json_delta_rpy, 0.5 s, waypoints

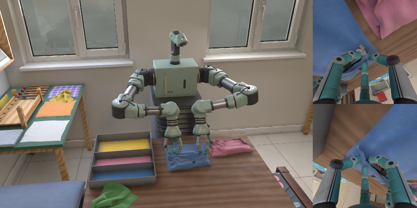R 480 -71 47, 41 1 -91, -23 97 -9, 23, tips 0 -19 146, 16 10 146, -17 10 147. L 478 89 47, 41 2 -91, 14 99 8, 22, tips 0 19 146, 16 -10 147, -16 -10 147. Base. Camera 1643 -267 973, -88 8 -47, 10 100 -2

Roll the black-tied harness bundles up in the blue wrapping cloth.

{"right": {"position": {"x": -39.4, "y": -2.2, "z": 4.8}, "rotation": {"roll": 0.3, "pitch": 8.6, "yaw": -3.0}, "thumb": {"thumb_x": 0.0, "thumb_y": -0.3, "thumb_z": -0.1}, "index": {"index_x": -0.5, "index_y": -0.1, "index_z": 0.1}, "middle": {"middle_x": -0.6, "middle_y": 0.6, "middle_z": -0.5}}, "left": {"position": {"x": -40.2, "y": 0.0, "z": 4.8}, "rotation": {"roll": -0.7, "pitch": 8.7, "yaw": 1.7}, "index": {"index_x": -0.1, "index_y": -0.2, "index_z": -0.5}, "middle": {"middle_x": -0.1, "middle_y": -0.3, "middle_z": -0.4}}, "base": {"forward": -0.1, "left": 0.1, "turn_left": 0.0}}
